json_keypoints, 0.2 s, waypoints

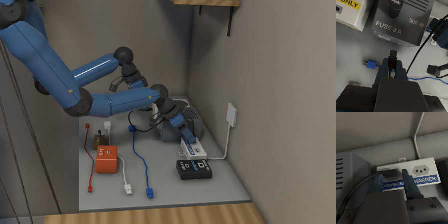R 684 7 59, 61 0 -79, 0 -100 0, 47. L 519 139 131, 39 0 -92, 14 -99 6, 19. Base. Camera 274 -1398 782, 20 90 -39, 98 -19 7
{"right": {"points": [610.8, 7.5, 154.3, 684.4, 41.1, 59.5, 684.4, -26.1, 59.5]}, "left": {"points": [472.1, 139.7, 241.6, 521.4, 120.1, 132.2, 516.1, 158.2, 129.8]}, "base": [0.0, 0.0, 0.000]}

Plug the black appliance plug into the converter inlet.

{"right": {"points": [610.9, 7.6, 154.1, 684.3, 41.2, 59.3, 684.3, -25.9, 59.2]}, "left": {"points": [472.1, 139.6, 241.3, 520.1, 129.1, 131.3, 517.3, 149.1, 130.0]}, "base": [0.0, 0.1, 0.000]}
